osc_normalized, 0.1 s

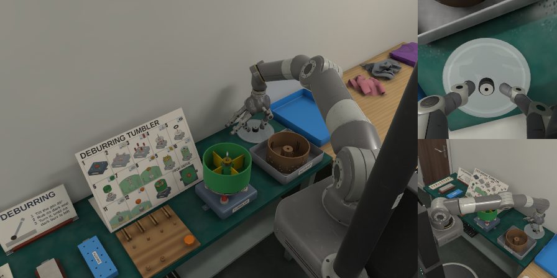R 754 -235 835, 0 0 -100, 23 97 0, 44, tips 0 -35 176, 30 124 157, 0 32 178, -30 124 157. Base. Camera -245 574 1812, 67 -38 -64, -49 -87 -1

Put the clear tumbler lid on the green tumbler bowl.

[0.000, 0.000, 0.000, 0.000, 0.000, 0.000, 0.50, 0.000, 0.031, -0.001, 0.000, 0.000, 0.000, 0.000, -0.027, 0.000, 0.000, 0.000, 0.000, 0.000, 0.000, 0.000]
